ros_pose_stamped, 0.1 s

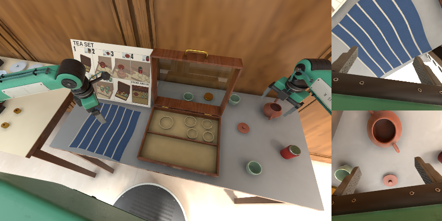R 710 -439 924, -1 1 -100, -62 -78 0, 107. L 420 281 964, -1 -1 -100, -67 -74 1, 110. Base. Camera 193 -109 1507, 49 19 -85, 32 -95 -2
right_pose: {position: {x: 0.7096, y: -0.4390, z: 0.9241}, orientation: {x: -0.944, y: 0.330, z: 0.005, w: 0.001}}
right_gripper: {position: 0.1070}
left_pose: {position: {x: 0.4202, y: 0.2814, z: 0.9637}, orientation: {x: 0.933, y: -0.359, z: -0.001, w: 0.006}}
left_gripper: {position: 0.1100}
base: {forward: 0.0000, left: 0.0000, turn_left: 0.000}

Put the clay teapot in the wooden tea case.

right_pose: {position: {x: 0.7379, y: -0.4667, z: 0.9045}, orientation: {x: -0.932, y: 0.363, z: 0.003, w: 0.001}}
left_pose: {position: {x: 0.4201, y: 0.2817, z: 0.9636}, orientation: {x: 0.933, y: -0.359, z: -0.001, w: 0.006}}
base: {forward: 0.0001, left: 0.0001, turn_left: 0.000}
